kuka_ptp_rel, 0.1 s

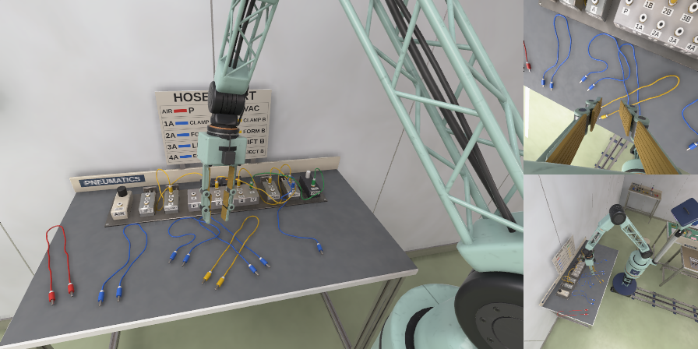R joints 64 41 114 24 39 -9, 383 -537 143, 15 27 -95, -95 -22 -21, 45. Torso joints 238. Base. Camera 434 107 721, -23 -80 -56, -97 25 5

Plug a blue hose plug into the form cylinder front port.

PTP_REL {A1 -0.15, A2 1.20, A3 -0.82, A4 -2.46, A5 3.37, A6 1.25}
